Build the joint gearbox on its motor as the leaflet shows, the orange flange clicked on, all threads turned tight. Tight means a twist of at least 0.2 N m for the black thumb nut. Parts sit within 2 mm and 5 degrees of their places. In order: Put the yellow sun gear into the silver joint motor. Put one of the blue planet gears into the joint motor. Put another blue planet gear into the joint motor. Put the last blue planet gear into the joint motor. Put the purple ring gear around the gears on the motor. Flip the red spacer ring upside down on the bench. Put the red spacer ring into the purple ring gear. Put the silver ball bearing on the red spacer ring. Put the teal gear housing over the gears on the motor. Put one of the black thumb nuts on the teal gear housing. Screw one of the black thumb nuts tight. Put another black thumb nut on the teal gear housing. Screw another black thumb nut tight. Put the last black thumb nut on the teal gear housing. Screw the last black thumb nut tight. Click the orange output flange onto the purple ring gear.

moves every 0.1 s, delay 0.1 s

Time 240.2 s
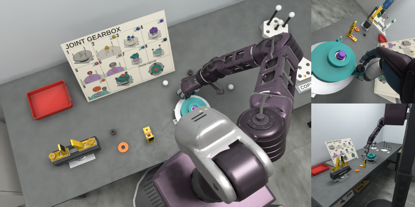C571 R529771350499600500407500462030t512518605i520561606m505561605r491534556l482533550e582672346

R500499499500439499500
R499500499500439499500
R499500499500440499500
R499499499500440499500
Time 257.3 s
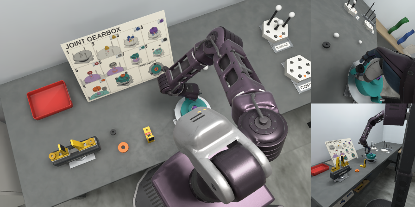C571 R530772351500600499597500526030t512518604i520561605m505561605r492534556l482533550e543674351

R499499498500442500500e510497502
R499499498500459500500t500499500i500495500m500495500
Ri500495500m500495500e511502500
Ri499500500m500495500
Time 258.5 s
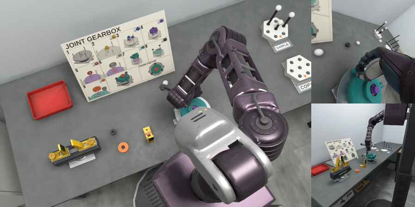C571 R530772351500600500575500566018t511522604i520553605m505552605r492534553l483533548e546674351

R499500499500561500500t504518495r500500498l500500498e497504498
R499500499500561500500r500500498e498503499
R499500499500561500500r500500498l500501498e501502500
R499500500500561500500
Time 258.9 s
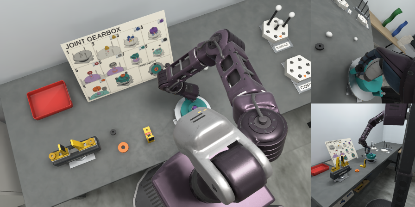C571 R530772350500600500599500489018t511521604i521553605m506552605r492534551l482533546e546676350

R499500501501560500500t505518494i498491497r500501498l500501498
R500500501501561500500
R500500501500560500500
R501500501500561500500
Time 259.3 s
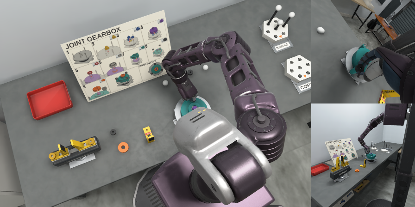C571 R530772350500600500558500419018t512522604i520553605m506552605r492535548l482534543e551678349

R501500500500560500500t504517495i498490497m499491496r499501499l500501499
R502500500501561500500
R502500500501561500500
R502500500500561500500
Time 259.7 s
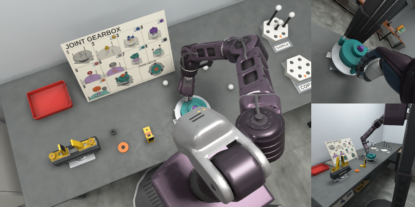C571 R529772350500600500479500402018t513522604i520553605m505552605r491535547l482535543e566679347

R503500500500561500500
R503500499500560500500
R503500499500561500500
R502500498500561500500t503512497i499492498m500494497
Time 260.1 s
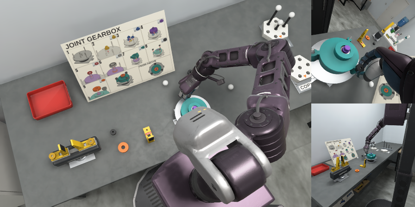C571 R529772351500600500413500450018t513522604i520553605m505552605r491535547l482535542e583677343

R502500498500560500500t501504499i500498499m500498499
R502499497501551500500t500499500i500501500m500501500
R501499497501510500500t500496500i499503500m500503500
R500500497500468500500t500494500i499506500m500506500
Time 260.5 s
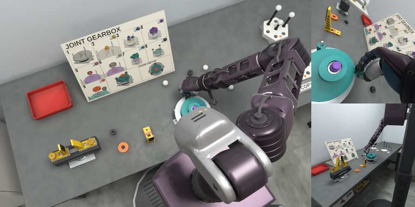C571 R530772351500600500404500527020t513521604i521555606m505554605r491535547l482535542e589673342

R501501498500444499500t500494500i499507499m500508499r500498502l500499501
R503500499500440499500t500499501i500504500m500506500r500499505l500498504
R500499500500440500500m500503500r500499504l500499503
R498499500500440500500r500500503l501499505
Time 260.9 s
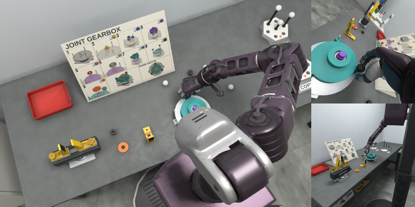C571 R530772351500600500405500469033t513515604i520561605m505561605r491534549l482534544e587677341

R498499499500439500500m500499500r500500502
R498499499500438499500l501499503
R499499499500439499500r500500502e452503513
R499499500500439499500l500500501
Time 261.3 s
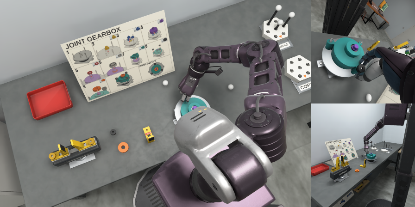C571 R530772351500600500459500409031t513517605i520561606m505561605r491534553l482533549e573680345

R499499500500439499500r500500502l500500501e455496509
R498499499500439499500
R499499500500439500500e465492506
R499500499500439500500
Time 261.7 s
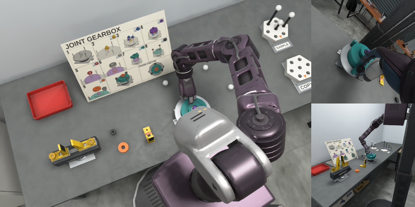C571 R530772351500600500540500408031t513517605i520561606m505561605r491534555l482533550e556680348

R500500499501439500500
R499499499501439500500
R499499499501439500500
R499499499500440499500
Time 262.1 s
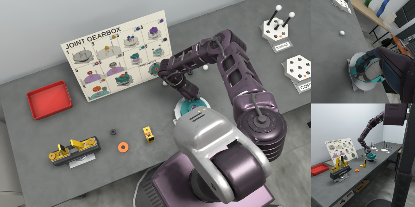C571 R530772351500600500595500469031t513517605i520561606m505560605r491534555l482533550e546676350

R500500498500440499500
R499499499500441500500t500506500i500494500m500495500
R499499499500441500500e501493503
R499500498500445500500t500506500i500494500m500495500e512498502
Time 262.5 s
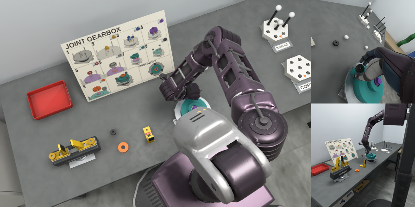C571 R530772351500600500587500550029t513518605i520560606m505560605r491534555l482533550e542673351

R500500498501466500500t500500499i500493499m500495500
Ri500498499m500498500
Rt499509498i499495499m500498499
R499499499500500500500t500516496i499494498m500497498r500500497l500500498
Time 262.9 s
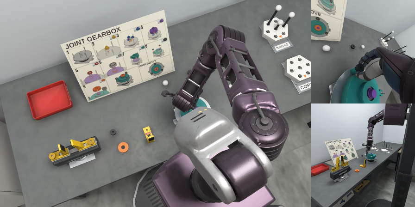C571 R530772351500600500550500586021t514520605i521554606m505554605r491534555l482533550e545672352

R499499499t501519495i498492498m500495498l501500498
Ri498491497m500494498
R500500500500515500500t502524492i498487496m499490496r500500498l501501498
R500500500500538500500t503527490i498485495m499489495r500500498
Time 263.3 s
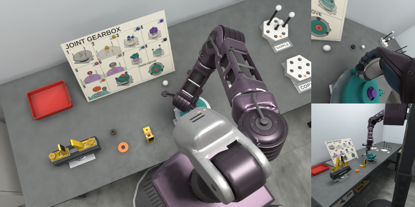C571 R530772351500600500550500587019t513523604i520555606m505554605r491534553l483533548e545672352

R500499500500554500500t503528489r500500498l500500498
R500499499500559500500t505530488i498486495m500489495r500500498l500500498
R501500499500560500500r500500498e500506497
R501499499500561500500r500501498l500500498
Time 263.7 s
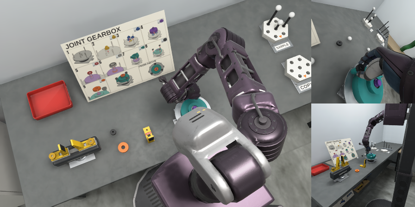C571 R530772351500600500592500540017t511523604i520553605m504553605r492534550l482533546e546675350

R501499499500561500500t507530487r500501498l500501498e502503499
R501499499500560500500e505502500
R500499499501560500500
R501500499501561500500
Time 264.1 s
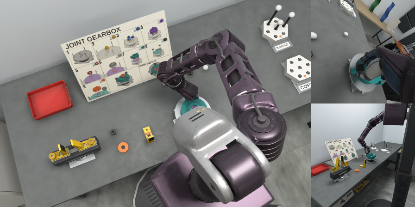C571 R530772351500600499591500459017t511523604i521553605m505553605r492535548l482534543e547677350

R501500499500561500500i496486494r500501499l500501499
R501500499500561500500
R501500499500560500500
R501499498500561500500t508529488
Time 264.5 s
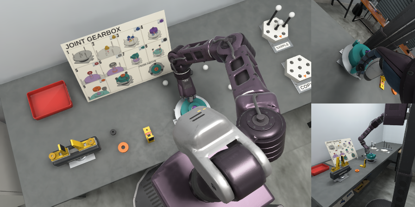C571 R530772351500600500530500405017t511524604i520554605m505554605r492536547l482535543e556679349

R501499498500561500500
R501500498500561500500
R502500498500561500500
R502500498500561500500
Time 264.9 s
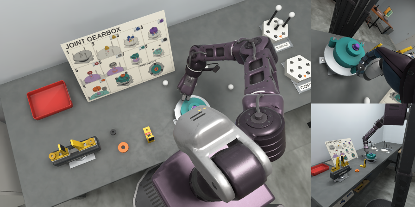C571 R530772351500600500450500414017t514524604i520554605m505553605r492536547l482535542e573679346

R502500498500561500500
R501500498500560500500t504527489
R500499497500560500500t501514496i499492498m500494498
R500499497500560500500t499500500i500499500m500501500
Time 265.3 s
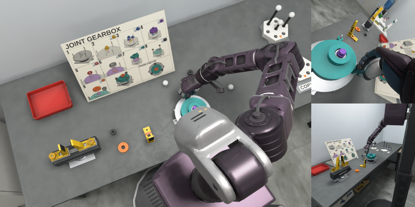C571 R530772351500600500402500480017t515524604i519555605m505553605r492536547l482535542e588676341

R500499498500533500500t500497500i500502500m500502500
R500500498500491500500t501496500i500504500m500504500
R500500498500458500500t501494500i500506500m500506500r500500501l500499502
R501500499500447499500t500495500i500504500r500499503
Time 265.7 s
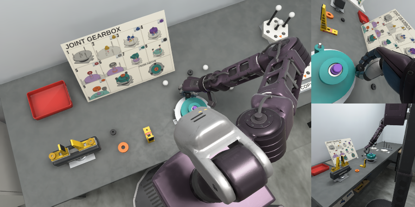C571 R530772351500600500402500521023t513521605i520557605m505556605r492536547l482535542e589673342

R501499499500445500500t499498500m501503500r500497504l501498505
R499499499500445500500r500499505l500500503
R498499499500445500500t499501500l500500502e466507514
R498499499500444500500r500500502l500500501
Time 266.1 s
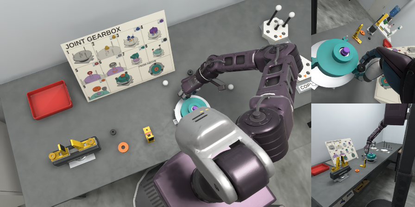C571 R531772351500600500413500450031t513517605i520561605m505561605r492533551l482533547e585678341

R498499500500445500500r500500502l500500501
R499499499500445499500l500500501
R499500499500444499500r500500502l500500501
R498499499500444499500l501499502
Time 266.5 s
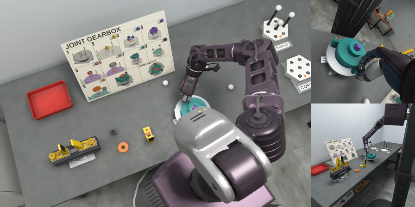C571 R530772351500600500472500404031t513517605i520561605m506561605r492534554l482534548e569680346

R498499499500445499500e460495507
R499499499501445500500
R499499500501445500500
R499500499500445499500e475492503
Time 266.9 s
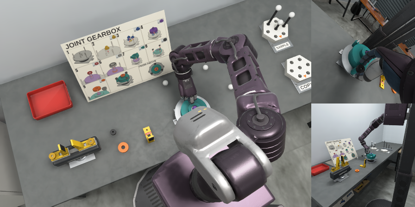C571 R530772351500600500546500411030t513517605i520561605m506561605r492534555l482533550e554679349

R499500499500444499500
R499499499500445500500t500502500i500499500m500499500
R499499499500445500500t500506500i500495500m500496500
R500499499501446500500
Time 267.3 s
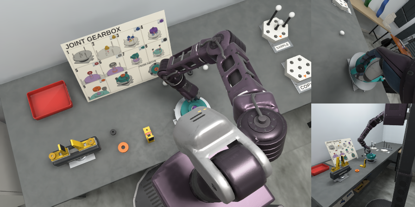C571 R530772351500600499595500468030t513518605i520561605m506561605r492534555l482533550e546676350

R500500498501459500500t500505500i500495500m500496500e490493502
R500499498500479500500t500500499i500495500m500496501
Ri500495500m500496501
Ri500499500m500495500
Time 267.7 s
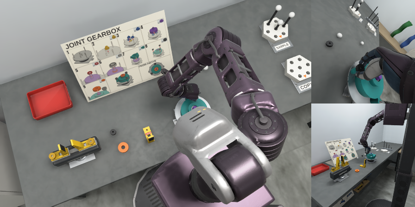C571 R530772351500600500597500524022t513521605i520555606m506556605r492534555l482533550e542673351

Ri500498499m500498499
Rt500513497i499493498m499495497r500500499l500500499
Rt502524493i498488496m499491495r500500497l500500498
R498500498t502522494
